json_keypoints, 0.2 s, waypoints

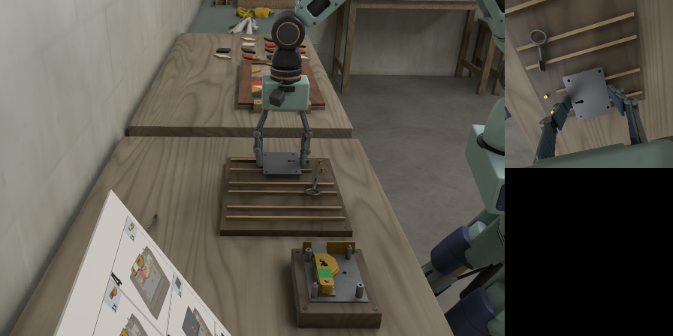R 515 55 39, 1 -1 -100, 98 21 1, 83. Base. Camera 376 1044 520, 18 -87 -46, -98 -21 1
{"arm": {"points": [514.3, 55.7, 158.6, 465.2, 43.9, 38.2, 565.5, 66.0, 38.9]}, "base": [0.0, 0.0, 0.000]}

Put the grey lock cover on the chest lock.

{"arm": {"points": [514.3, 54.4, 162.6, 469.5, 44.4, 42.1, 561.1, 65.6, 43.0]}}
